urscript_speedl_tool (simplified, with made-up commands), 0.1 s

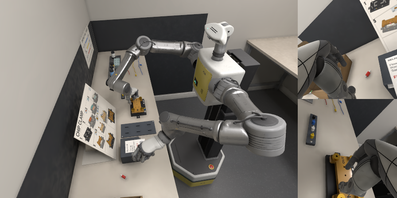R -140 800 861, 0 100 -1, 41 1 91, 19, tips 14 26 134, 17 76 136, 7 47 80, -11 44 71. L -51 749 395, -30 94 -16, 83 34 45, 34, tips 14 -16 125, 16 -86 127, 7 -47 80, -11 -43 71. Base. Camera 891, -2 67 74, 100 2 0

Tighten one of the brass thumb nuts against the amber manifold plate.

right: speedl(in_tool([0.016, 0.056, 0.002, 0.01, 0.00, -1.86]), a=5)
right: rq_move(207)
right: set_thumb([0.000, 0.000, 0.000])
right: set_index([0.000, 0.000, 0.000])
right: set_middle([0.000, 0.000, 0.000])
right: set_ring([0.000, 0.000, 0.000])
left: speedl(in_tool([0.000, 0.000, 0.000, 0.00, 0.00, 0.00]), a=5)
left: rq_move(171)
left: set_thumb([0.000, 0.000, 0.000])
left: set_index([0.000, 0.000, 0.000])
left: set_middle([0.000, 0.000, 0.000])
left: set_ring([0.000, 0.000, 0.000])
set_base([0.000, 0.000, 0.00])
